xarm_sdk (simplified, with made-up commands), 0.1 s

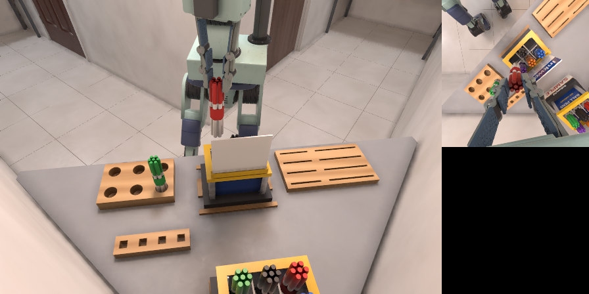R 449 54 348, 0 -1 -100, 27 96 0, 26. Base. Camera 887 119 625, -68 -9 -73, -13 99 0
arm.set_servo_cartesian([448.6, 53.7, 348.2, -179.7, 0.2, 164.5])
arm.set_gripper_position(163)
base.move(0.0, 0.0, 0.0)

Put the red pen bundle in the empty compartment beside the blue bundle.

arm.set_servo_cartesian([432.4, 101.6, 347.0, -180.0, 0.1, 164.5])
arm.set_gripper_position(0)
base.move(-0.1, 0.0, 0.0)
